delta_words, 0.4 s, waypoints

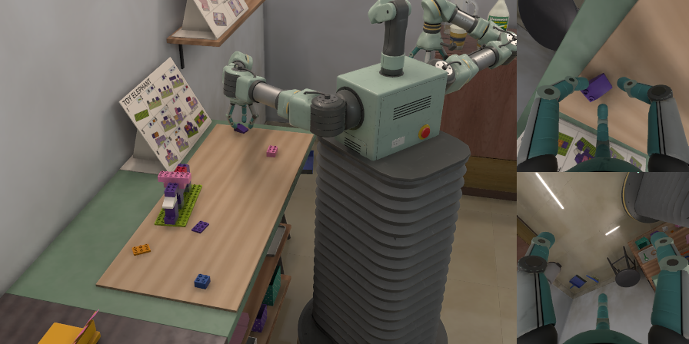R 586 817 2017, 0 100 0, -98 0 -21, 142, tips 0 -82 147, 71 41 147, -71 41 147. L -86 1010 2020, 0 100 0, 82 0 -57, 49, tips 0 33 147, 28 -16 147, -28 -17 147. Base. Camera 1056, -1 52 85, 100 3 0

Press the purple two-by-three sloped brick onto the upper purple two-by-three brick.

R right 0 tipaway 0 L down 21 tipaway 0 open 1t500500500i500500500m500500500 B500500500
